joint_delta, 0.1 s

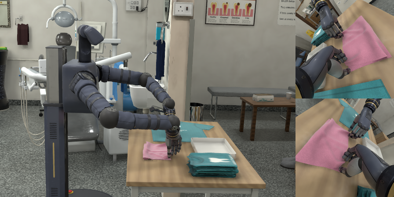R joints 58 58 -68 84 108 -65 -66, 527 -281 23, 0 0 -100, 16 99 0, 30, tips 16 23 124, 21 69 125, 4 67 126, -12 67 121, -28 67 109. L joints 83 12 -105 77 101 -37 -22, 534 -92 23, 0 -1 -100, -18 98 0, 29, tips 15 -24 124, 21 -69 125, 4 -67 125, -13 -67 122, -28 -69 109. Torso joints 556. Base. Camera 378 -2135 705, 1 98 -21, 100 -1 3

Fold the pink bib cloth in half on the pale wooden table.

R499502501498502499496498t499502500i500498500m500501500r500501500l501503500 L500503501502500499498498t500498500i500501500m500499500r500499500l500499500
